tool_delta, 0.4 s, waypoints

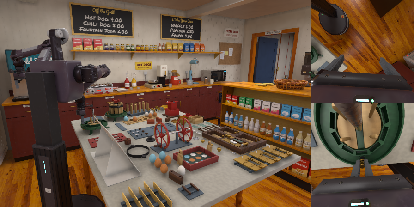R -651 534 1621, 0 100 0, 49 0 -87, 12. L -1154 218 1650, 0 100 0, -96 0 27, 110. Base. Camera 621, 0 22 98, 100 1 0

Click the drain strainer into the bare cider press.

R499500504500500500488 L500501500 B500500500
